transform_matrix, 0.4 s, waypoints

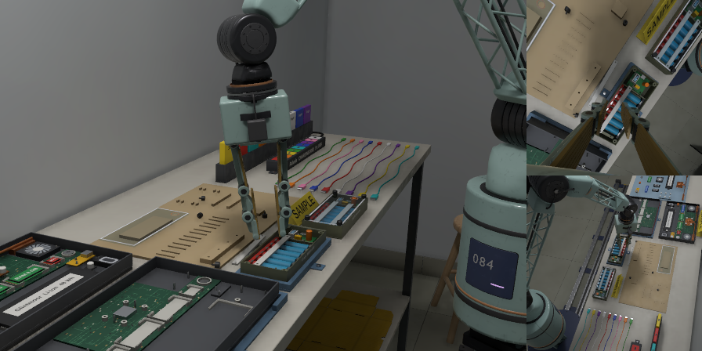R 711 -133 895, -9 10 -99, -80 58 13, 36. Base. Camera 1403 696 1299, -61 -74 -28, -78 63 2
matrix: -0.591 -0.801 -0.092 0.711 -0.806 0.584 0.098 -0.133 -0.025 0.132 -0.991 0.895; gripper: 0.036
base: 0.000 0.000 0.000

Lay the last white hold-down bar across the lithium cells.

matrix: -0.149 -0.973 -0.174 0.709 -0.970 0.109 0.219 -0.155 -0.194 0.201 -0.960 0.889; gripper: 0.097
base: 0.001 0.000 0.000
